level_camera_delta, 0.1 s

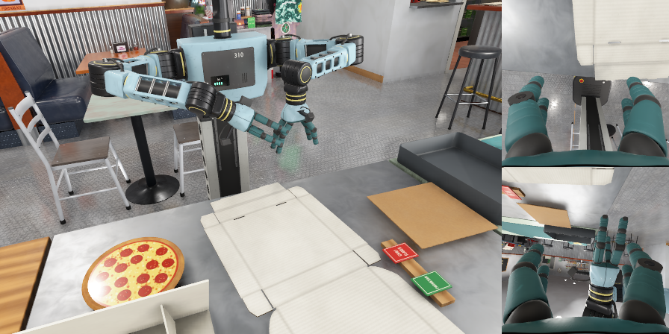R 40 370 850, 81 54 23, -35 13 93, 112, tips 19 -66 131, 19 66 131, -19 66 131, -19 -66 131. L 118 451 931, 0 100 0, -92 0 -39, 112, tips 19 66 131, 19 -66 131, -19 -66 131, -19 66 131. Base. Camera 622, -2 50 87, 100 5 0

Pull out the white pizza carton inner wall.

R408561487486490553500t500500500i500500500m500500500r500500500 L500500500m500500500 B500500500
